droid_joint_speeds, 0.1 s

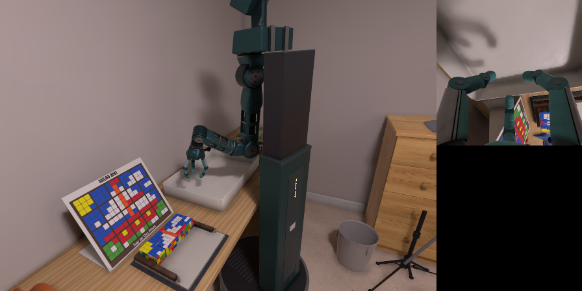R joints -67 -4 127 -42 -110 -103, 255 237 898, 5 17 -98, -90 44 3, 55, tips 0 -36 153, 31 18 152, -31 18 152. Torso joints 723. Base. Camera -584 768 1443, 71 -60 -38, -66 -75 -7

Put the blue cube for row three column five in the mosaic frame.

[0.80, -0.31, 0.26, 0.00, 0.17, -0.08, 0.63, 0.000, 0.000, 0.000, 0.000, 0.000, 0.000, 0.000, 0.000, 0.000, 0.000, 0.000, 0.000, 0.00]
